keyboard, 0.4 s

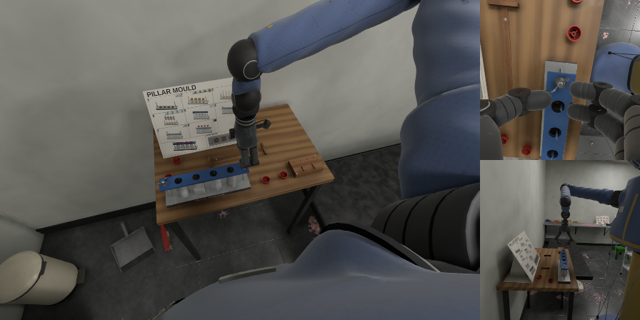R 14 609 460, -1 100 1, 29 1 -96, 20, tips 0 -22 158, 15 20 160, -15 20 160. Head -22 53. Camera 783, 0 81 59, 100 0 0

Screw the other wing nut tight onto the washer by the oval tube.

> r1 s1 q33 x1
